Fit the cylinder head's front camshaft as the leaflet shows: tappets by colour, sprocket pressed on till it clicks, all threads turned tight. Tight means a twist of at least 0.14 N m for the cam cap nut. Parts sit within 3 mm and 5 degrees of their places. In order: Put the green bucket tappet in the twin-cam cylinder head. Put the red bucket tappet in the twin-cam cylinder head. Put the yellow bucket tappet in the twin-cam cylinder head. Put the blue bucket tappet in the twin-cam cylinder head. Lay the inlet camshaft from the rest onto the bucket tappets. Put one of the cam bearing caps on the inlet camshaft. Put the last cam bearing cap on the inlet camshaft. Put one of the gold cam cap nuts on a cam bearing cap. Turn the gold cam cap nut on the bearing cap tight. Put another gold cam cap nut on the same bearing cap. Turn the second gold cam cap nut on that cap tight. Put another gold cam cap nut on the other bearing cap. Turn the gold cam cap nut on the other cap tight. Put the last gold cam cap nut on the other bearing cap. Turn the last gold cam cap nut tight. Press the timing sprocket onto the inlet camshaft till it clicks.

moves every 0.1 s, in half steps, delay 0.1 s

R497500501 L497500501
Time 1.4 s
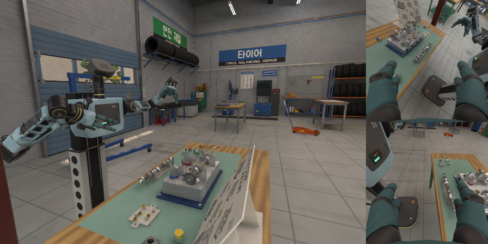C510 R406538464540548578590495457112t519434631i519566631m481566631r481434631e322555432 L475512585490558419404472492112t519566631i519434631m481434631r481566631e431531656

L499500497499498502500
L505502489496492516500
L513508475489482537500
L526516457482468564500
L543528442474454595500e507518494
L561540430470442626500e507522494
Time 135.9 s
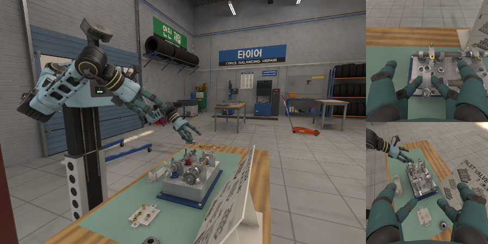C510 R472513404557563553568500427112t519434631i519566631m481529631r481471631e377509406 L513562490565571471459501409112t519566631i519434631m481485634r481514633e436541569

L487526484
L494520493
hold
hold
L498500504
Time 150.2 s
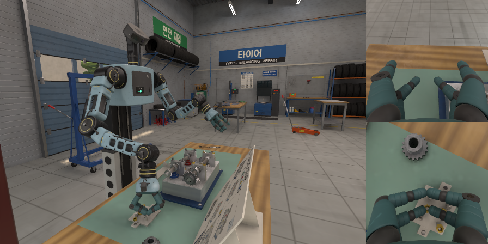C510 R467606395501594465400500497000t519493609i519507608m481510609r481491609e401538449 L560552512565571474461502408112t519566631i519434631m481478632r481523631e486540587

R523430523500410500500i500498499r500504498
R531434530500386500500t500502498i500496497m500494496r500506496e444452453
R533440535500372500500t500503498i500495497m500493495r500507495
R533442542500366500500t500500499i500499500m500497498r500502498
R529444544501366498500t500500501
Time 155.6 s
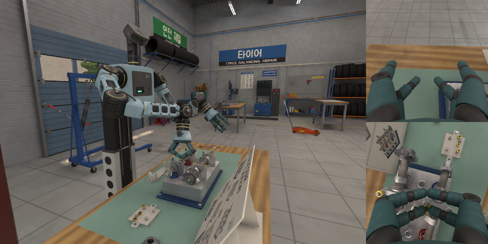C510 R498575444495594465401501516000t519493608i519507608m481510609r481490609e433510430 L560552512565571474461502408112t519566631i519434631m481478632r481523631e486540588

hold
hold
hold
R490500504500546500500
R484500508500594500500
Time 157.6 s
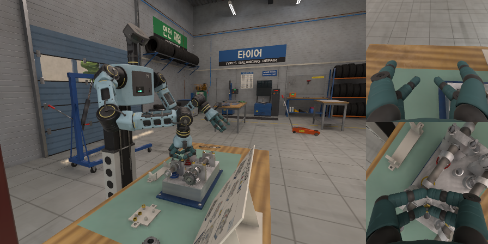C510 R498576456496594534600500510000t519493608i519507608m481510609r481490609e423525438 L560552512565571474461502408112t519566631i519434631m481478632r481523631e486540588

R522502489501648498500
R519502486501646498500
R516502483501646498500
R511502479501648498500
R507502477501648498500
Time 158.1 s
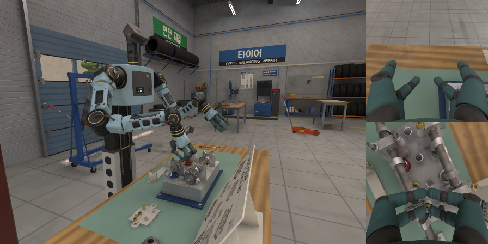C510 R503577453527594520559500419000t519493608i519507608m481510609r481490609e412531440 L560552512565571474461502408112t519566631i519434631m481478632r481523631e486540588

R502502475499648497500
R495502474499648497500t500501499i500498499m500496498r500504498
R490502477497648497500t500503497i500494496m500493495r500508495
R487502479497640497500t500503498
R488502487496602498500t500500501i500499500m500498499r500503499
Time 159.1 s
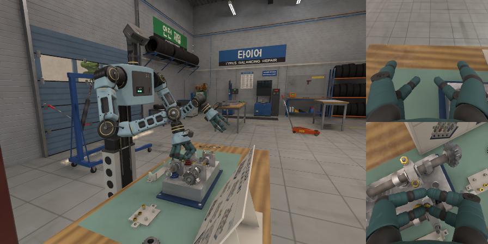C510 R502577445522594473424500435000t519493609i519507608m481510609r481490609e415542459 L560552512565571474461502408112t519566631i519434631m481478632r481523631e486540587

Ri500497497m500495497r500505497
R498500499t500498500i500502500m500499499r500501499
Rt500493501i500507501m500504500r500496500
R498498499500498500500t500492501i500509501m500505500r500495500
R501496503500472500500i500507501m500506501r500494501e494492478
R506496511502428501500i500504501m500503501
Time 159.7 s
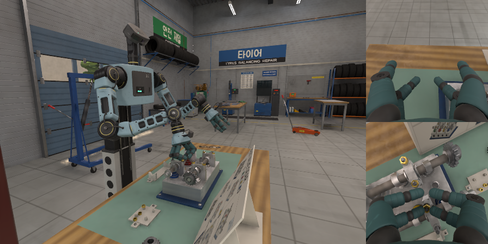C510 R502577445522594473424500435009t519487609i519512608m481513608r481487608e415542459 L560552512565571474461502408112t519566631i519434631m481478632r481523631e486540587

R509496519500384500500r500498500
R507498525500358500500
R505498526500348500500
R499498528503344499500
R494498526503344499500
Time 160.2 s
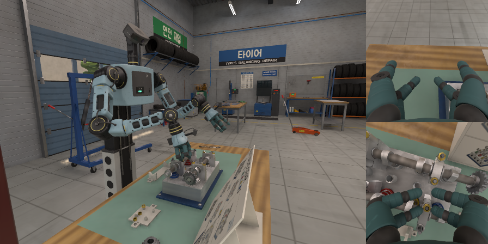C510 R504577450533594498497499400013t519485609i519515609m481515609r481484609e411537449 L560552512565571474461502408112t519566631i519434631m481478632r481523631e486540587

R489496526503344499500
R485496522503346499500
R479496519503344499500
R477498514503344499500
R474496511503344499500
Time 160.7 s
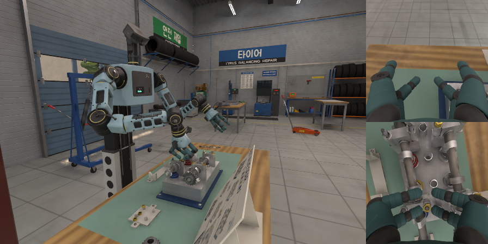C510 R501577455516594529587500451013t519485609i519515609m481515609r481484609e415529439 L560552512566571474461502408112t519566631i519434631m481478632r481523631e486540588

R474496505502346501500
R473496498500346500500
R475498492500346500500
R477498488500346500500
R481498483499346502500
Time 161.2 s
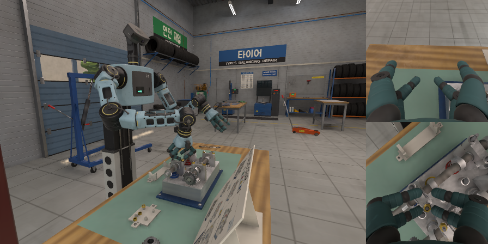C510 R495577454482594528583500555013t519485609i519515609m481515609r481484609e428523437 L560552512566571474461502408112t519566631i519434631m481478632r481523631e486540587

R484498481499346502500
R490498477499346502500
R495498476499346502500
R501498477500346500500
R507498479500346500500
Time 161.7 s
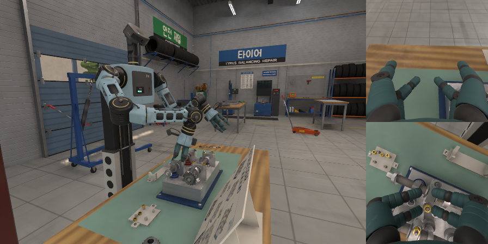C510 R493577449466594496489500599013t519485609i519515609m481515609r481484609e436517437 L560552512565571474461502408112t519566631i519434631m481478632r481523631e486540588

R513498479500346500500
R516498483499346502500
R515498489499372502500
R509498495500420500500
R503498499500464500500
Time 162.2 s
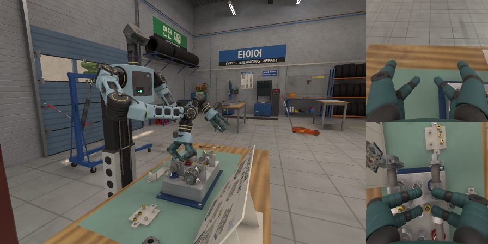C510 R496576444485594469409500542013t519485609i519515609m481515609r481484609e435512433 L560552512565571474461502408112t519566631i519434631m481478632r481523631e486540588

hold
hold
hold
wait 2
R497500501t500505500i500495500m500495500r500505500
hold
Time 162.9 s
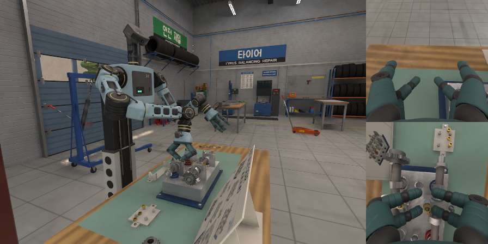C510 R497576444488594468406500534013t519485609i519515609m481515609r481484609e434511432 L560552512565571474461502408112t519566631i519434631m481478632r481523631e486540588

Rt500505500i500495500m500495500
R499500502t500505500i500495500m500495500r500505500
Rt500505500i500495500m500495500r500505500
Rt500505500i500495500m500500499
Rt500500499i500499499m500498498r500501499
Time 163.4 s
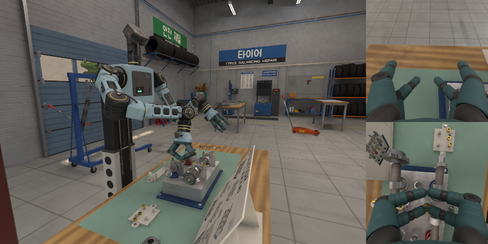C510 R497576444488594468406500534000t519493609i519508609m481509610r481490610e434511432 L560552512566571474461502408112t519566631i519434631m481478632r481523631e486540588

Ri500499498m500497497r500502498
R494504504500526500500t500499499e508500506
R488502508498572499500t500501499i500498498m500495498r500503498
R483502515498616499500t500504497i500495496m500492495r500507495
R482502518500642500500t500505496i500493494m500490493r500509493
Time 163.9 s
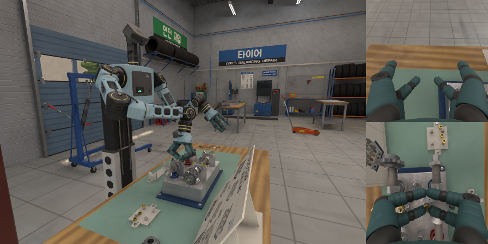C510 R495577445482594471415500553000t519493608i519507608m481510609r481490609e435512433 L560552512566571474461502408112t519566631i519434631m481478632r481523631e486540587

R484502524500652500500t500503498i500495496m500492495r500507495
R489502526500654500500t500499500i500501500m500497498r500502498
R495502528499656502500t500498501r500502499
R499502528501656503500
R506502526501656503500m500497499
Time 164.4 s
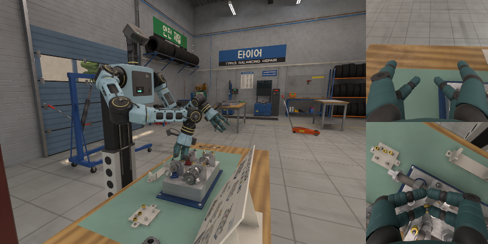C510 R493577450467594501504501600000t519492608i519507607m481510609r481490609e436517437 L560552512565571474461502408112t519566631i519434631m481478632r481523631e486540587

R512502524502656501500t500503499i500496498m500494497r500505497e466524499
R515502521500656500500t500505497i500493496m500491494r500509494
R519502517502656501500i500493495m500490493r500509493
R521502511502656501500t500501500i500498499m500494497r500505497
R524502505502656501500t500499501i500502501m500497499r500502499
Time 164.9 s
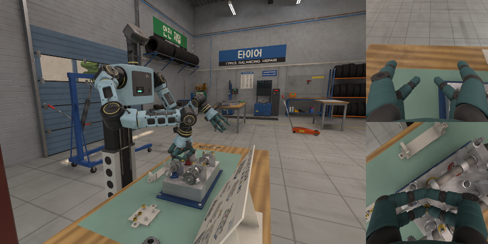C510 R496577455486594530590500543000t519494607i519505607m481509609r481490609e429522437 L560552512565571474461502408112t519566631i519434631m481478632r481523631e486540588

R523502501502656501500t500498501
R524502495502656501500t500499500
R522502489503656499500t500501499i500499499m500496498r500504498
R517502485501656498500t500504497i500495496m500493495r500508495
R514502482501656498500t500505496i500492494m500491493r500510493
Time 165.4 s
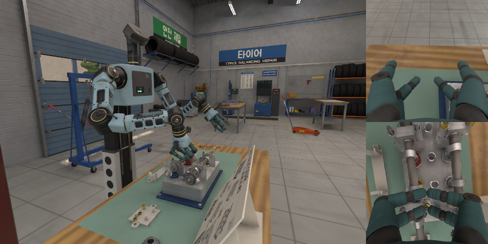C510 R502577454520595526580500439000t519492608i519507608m481509609r481490609e416528438 L560552512565571474461502408112t519566631i519434631m481478632r481523631e486540588

R509502478501656498500i500493495
R505502476501656498500t500501500i500499500m500495497r500505497
R499502476501656498500t500498502i500502502m500498499r500503499
R493502475499656497500t500498501i500502501
R488502478499656497500
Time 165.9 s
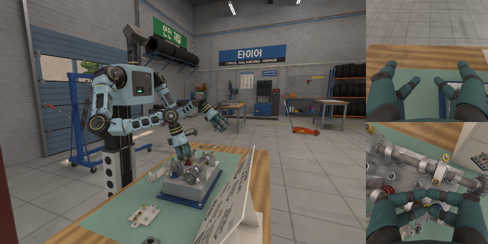C510 R504577449532594494483500401000t519493608i519507608m481509609r481490609e411536447 L560552512565571474461502408112t519566631i519434631m481478632r481523631e486540587

R488502482499630497500t500501499i500499499m500496498r500504498
R489502489499584497500t500503497i500495496m500493495r500507495
R495502496498540499500t500505496i500493494m500490493r500510493
Rt500504497i500494495
Rt500501500i500499500m500495497r500505497
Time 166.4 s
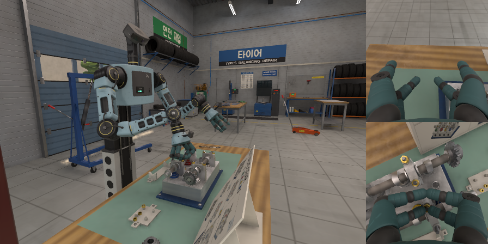C510 R502577445522594474425500434000t519494606i519505606m481509609r481490609e415542458 L560552512565571474461502408112t519566631i519434631m481478632r481523631e486540587

Rt500498502i500502502m500498499r500502499
Ri500503502
R498500499t500497501i500504501m500500499r500501499
Rt500494501i500507501m500503500r500497500
R498498499t500493500i500508501m500505500r500495500
R499496502500492500500t500494501m500506501r500495501
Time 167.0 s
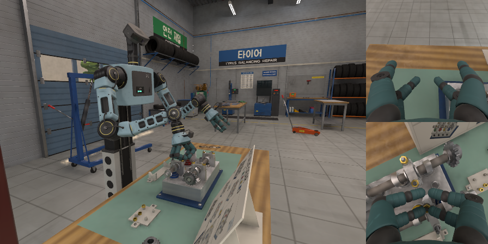C510 R502577445522594474424499435006t519489609i519511608m481510608r481489608e416542458 L560552512565571474461502408112t519566631i519434631m481478632r481523631e486540587

R503496510500452500500e484488470
R508496516500404500500t500499500i500501500m500502500e473476446
R509498521500368500500e467466428
R505498524501352498500
R500498526503346499500
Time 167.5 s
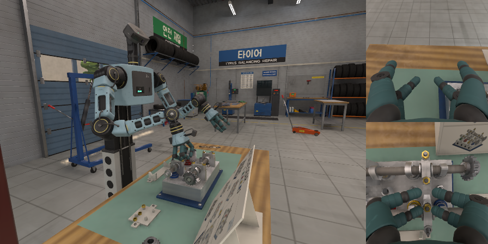C510 R504577448531594487466499406015t519484609i519515609m481515609r481485609e412539452 L560552512565571473461502408112t519566631i519434631m481478632r481523631e486540588

R498498527503346499500
R491498527503344499500
R487496525503346499500
R481496520503344499500
R478496517503344499500
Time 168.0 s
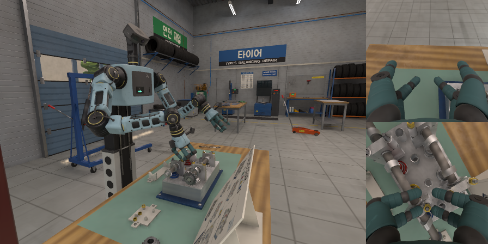C510 R503577454525594522567500426015t519484609i519515609m481515609r481485609e412531440 L560552512566571474461502408112t519566631i519434631m481478632r481523631e486540587

R474498511503344499500
R474496506502346501500
R474496500502346501500
R476496496500346500500
R476498490500346500500
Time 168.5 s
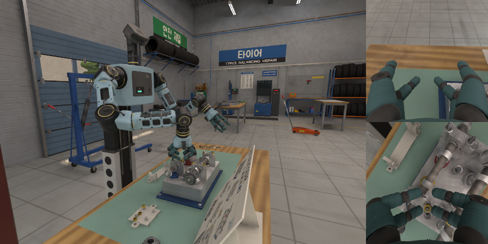C510 R497577455491594532597500526015t519484609i519515609m481515609r481485609e424524437 L560552512566571474461502408112t519566631i519434631m481478632r481523631e486540587

R477498486499346502500
R482498482499346502500
R488498478499346502500
R495498476500346500500
R499498476500346500500
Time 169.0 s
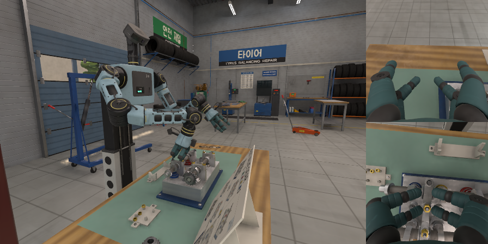C510 R493577451467594507522500598015t519484609i519515609m481515609r481485609e435519437 L560552512566571474461502408112t519566631i519434631m481478632r481523631e486540588

R505498478500346500500
R509498478499346502500
R512498481497346501500
R515498485498354499500
R512498492500394500500
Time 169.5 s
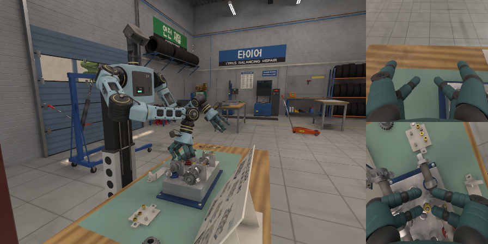C510 R495577445478594473423500564015t519484609i519515609m481515609r481485609e436514435 L560552512565571474461502408112t519566631i519434631m481478632r481523631e486540588

hold
hold
R500498500500496500500
hold
hold
Rt500505500i500495500m500495500r500505500
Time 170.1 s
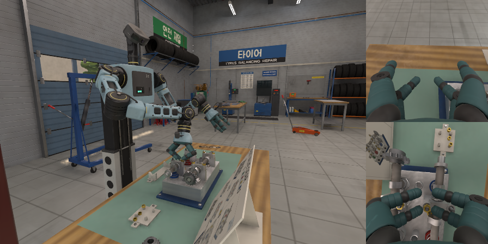C510 R497577444488594467406500533015t519484609i519515609m481515609r481485609e434511432 L560552512565571474461502408112t519566631i519434631m481478632r481523631e486540588

R497500501
Rr500505500
Rt500505500i500495500m500495500r500505500
R499500502t500505500i500495500m500495500r500505500
Ri500495500m500495500r500500499
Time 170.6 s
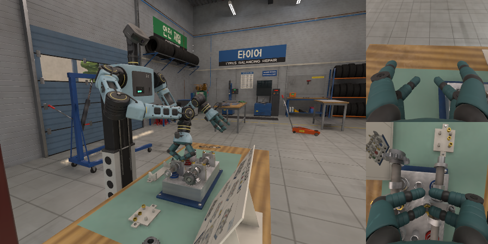C510 R497577444488594467406500534003t519491609i519510609m481510609r481490609e434511432 L560552512565571474461502408112t519566631i519434631m481478632r481523631e486540588

Rt500504500i500495500m500500499r500499499
Rt500500499i500499498m500497497r500504497
Rm500498498r500504498
R499502502i500500498
R494502504500526500500
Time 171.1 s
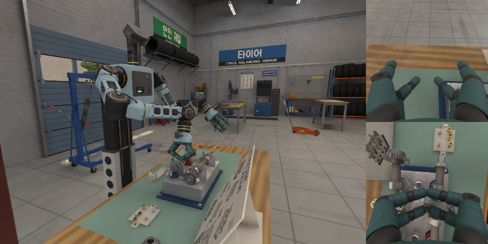C510 R497577444488594468406500533000t519493608i519507608m481510609r481490609e434511432 L560552512565571474461502408112t519566631i519434631m481478632r481523631e486540587

R488502508500572500500t500502498i500496497m500494496r500506496
R483502515500616500500t500505497i500493495m500490494r500510494e522516524
R481502520500642500500t500505497i500493495m500490493r500510493
R486502524499652502500t500501499i500498498m500494496r500506496
R489502528499656502500t500499501i500501501m500497498r500503498
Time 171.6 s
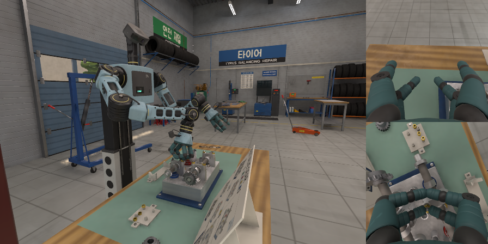C510 R494577446473594481442500582000t519494607i519506607m481510609r481491609e436513435 L560552512566571474461502408112t519566631i519434631m481478632r481523631e486540587

R495502528499656502500t500498501
R501502529499656502500i500501500
R506502528499656502500
R511502526499656502500t500503498i500496497m500493496r500506496
R515502521502656501500t500505496i500493495m500490493r500510493
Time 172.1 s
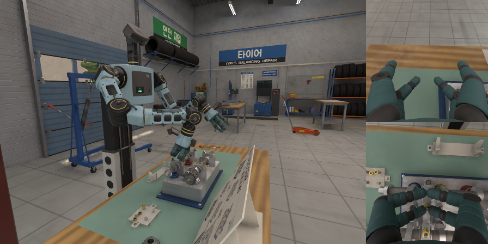C510 R493577452470594515546501589000t519492608i519507608m481510609r481490609e435519438 L560552512565571474461502408112t519566631i519434631m481478632r481523631e486540587

R518502518502656501500i500493495e446526495
R521502511502656501500t500503498i500496497m500492494r500509494
R523502507502656501500t500500501i500501501m500497498r500504498
R523502501502654501500t500498501i500502501r500503498
R524502495503654499500m500497499
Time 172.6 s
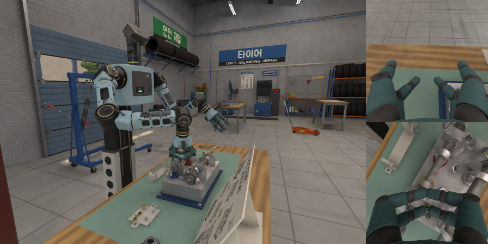C510 R499577456500594533600500500000t519493608i519506607m481510609r481490609e424524437 L560552512565571474461502408112t519566631i519434631m481478632r481523631e486540588

R522502489503656499500t500499500
R519502484501656498500t500502499i500497498m500494497r500507497
R515502480501656498500t500505497i500493495m500491494r500510494
R509502478501656498500t500505497i500492495m500490493r500511493
R505502476501656498500t500503498i500495497m500492494r500509494
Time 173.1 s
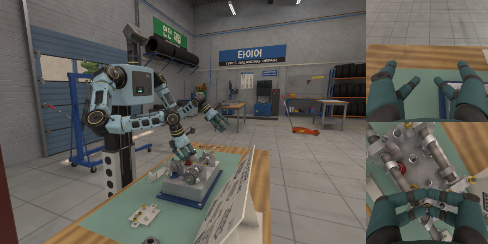C510 R504577452529594515547499412000t519494607i519506607m481509609r481490609e412530440 L560552512565571474461502408112t519566631i519434631m481478632r481523631e486540588

R500502474501656498500t500499501i500501501m500497498r500504498
R493502475499656497500t500498501i500502501
R488502476499656497500i500502501
R486502481499630497500r500504498
R489502489498584499500t500502498i500497498m500494496r500507496
